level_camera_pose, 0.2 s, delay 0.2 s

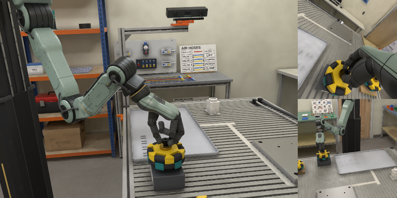R 39 366 719, 0 100 1, 99 0 -12, 16, tips 19 39 148, 31 73 150, 8 74 149, -13 48 73. Base. Camera 517, -1 30 95, 100 4 0
R510592430500600501599500488016t500500500i500500500m500500500r500500500 B500500500

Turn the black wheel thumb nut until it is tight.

R510591430500600500570500429001t503519494i498491497m500493497r500501496
